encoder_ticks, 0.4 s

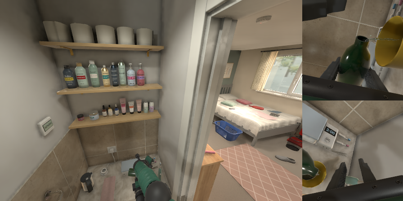R joints -27 68 -12 63 -52 35 23, 741 -101 1050, 59 -39 -71, 43 -58 69, 34. L joints -26 97 0 57 38 -70 -106, 741 31 984, 99 16 0, 0 0 -100, 57. Torso joints 824. Base. Camera 129 -13 1852, 93 -13 -35, -14 -99 0
1741,2822,1914,2763,1461,2443,2307,34,1751,3154,2052,2700,2478,1252,847,57,824,0,0,2048

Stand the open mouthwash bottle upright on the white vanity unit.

1741,2822,1913,2764,1460,2442,2308,34,1755,3148,2058,2707,2475,1258,864,47,824,0,0,2048
